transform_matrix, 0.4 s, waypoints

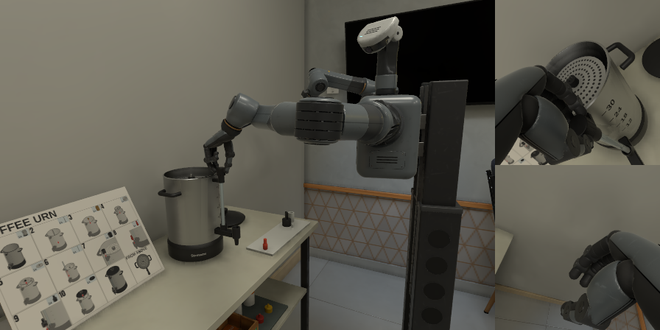R 400 -338 398, 1 -1 -100, 87 -50 1, 30, tips 16 23 124, 26 70 125, 6 70 125, -13 40 66. L 549 205 316, -1 1 -100, -98 20 1, 22, tips 17 -25 123, 25 -65 124, 6 -63 124, -13 -40 64. Base. Camera 116 1163 539, 33 -92 -20, -94 -33 -3
right matrix: 0.498 0.867 0.006 0.400 0.867 -0.498 -0.005 -0.338 -0.001 0.008 -1.000 0.398; gripper: 0.030; thumb: 0.016 0.023 0.124; index: 0.026 0.070 0.125; middle: 0.006 0.070 0.125; ring: -0.013 0.040 0.066
left matrix: -0.204 -0.979 -0.009 0.549 -0.979 0.204 0.008 0.205 -0.006 0.010 -1.000 0.316; gripper: 0.022; thumb: 0.017 -0.025 0.123; index: 0.025 -0.065 0.124; middle: 0.006 -0.063 0.124; ring: -0.013 -0.040 0.064
base: 0.000 0.000 0.000

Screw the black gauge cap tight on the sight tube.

right matrix: 0.498 0.867 0.006 0.400 0.867 -0.498 -0.005 -0.338 -0.001 0.008 -1.000 0.397; gripper: 0.031; thumb: 0.017 0.023 0.123; middle: 0.006 0.069 0.125
left matrix: -0.836 -0.549 -0.007 0.549 -0.549 0.836 0.009 0.203 0.001 0.011 -1.000 0.315; gripper: 0.007; thumb: 0.018 -0.031 0.122; index: 0.025 -0.062 0.123; middle: 0.006 -0.060 0.123; ring: -0.013 -0.040 0.059
